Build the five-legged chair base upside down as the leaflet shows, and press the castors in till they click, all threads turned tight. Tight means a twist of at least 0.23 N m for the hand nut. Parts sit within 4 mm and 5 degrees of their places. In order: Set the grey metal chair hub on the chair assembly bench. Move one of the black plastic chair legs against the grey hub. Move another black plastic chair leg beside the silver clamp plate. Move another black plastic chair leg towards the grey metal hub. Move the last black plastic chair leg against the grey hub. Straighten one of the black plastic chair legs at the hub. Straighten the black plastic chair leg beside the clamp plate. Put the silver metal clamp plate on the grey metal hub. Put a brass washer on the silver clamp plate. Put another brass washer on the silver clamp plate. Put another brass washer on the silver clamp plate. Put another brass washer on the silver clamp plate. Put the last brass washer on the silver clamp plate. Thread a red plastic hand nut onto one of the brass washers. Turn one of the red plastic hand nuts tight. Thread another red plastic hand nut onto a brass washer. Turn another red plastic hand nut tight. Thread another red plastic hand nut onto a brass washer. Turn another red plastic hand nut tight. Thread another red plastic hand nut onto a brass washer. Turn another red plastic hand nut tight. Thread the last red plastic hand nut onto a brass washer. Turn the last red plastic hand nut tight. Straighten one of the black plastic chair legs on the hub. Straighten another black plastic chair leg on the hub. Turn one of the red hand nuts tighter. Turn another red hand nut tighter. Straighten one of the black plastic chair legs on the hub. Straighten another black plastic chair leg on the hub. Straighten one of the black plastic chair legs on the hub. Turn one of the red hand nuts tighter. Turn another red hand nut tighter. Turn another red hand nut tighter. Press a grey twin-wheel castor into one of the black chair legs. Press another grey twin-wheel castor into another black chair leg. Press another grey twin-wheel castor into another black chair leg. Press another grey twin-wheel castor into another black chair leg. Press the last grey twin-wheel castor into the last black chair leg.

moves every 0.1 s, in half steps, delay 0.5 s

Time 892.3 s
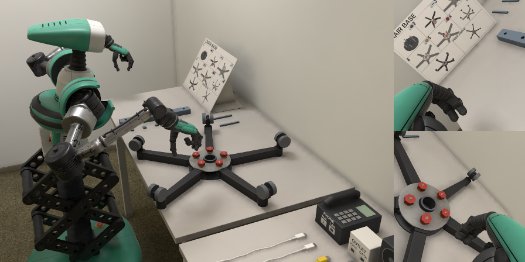C528 R484699586501600499582500557067t515506624i524587625m506588626r490540566l478539559e393682544 L400697799500600500401500488038t515480624i524426626m506427626r490460566l478461560e304677769

hold
hold
hold
hold
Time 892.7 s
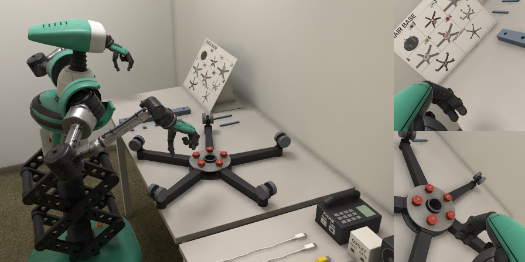C528 R483699586500600499580500560067t515506624i524587625m506588626r490540566l478539559e392682544 L400697799500600500401500488038t515480624i524426626m506427626r490460566l478461560e304678769

hold
hold
hold
hold
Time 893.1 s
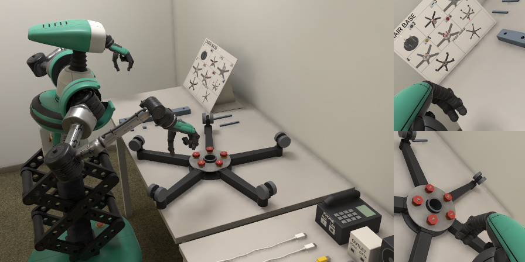C528 R483699586500600500580500560067t515506624i524587625m506588626r490540566l478539559e392682544 L400697799500600500401500488038t515480624i524426626m506427626r490460566l478461560e304678769

hold
hold
hold
hold
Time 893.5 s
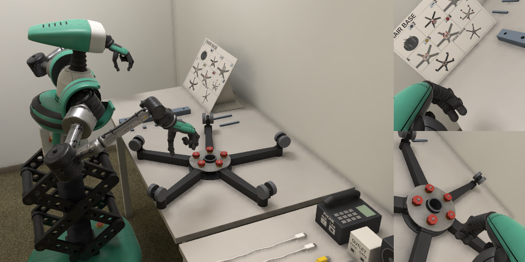C528 R483699586500600500580500560067t515506624i524587625m506588626r490540566l478539559e392682544 L400697799500600500401500488038t515480624i524426626m506427626r490460566l478461560e304678769

done
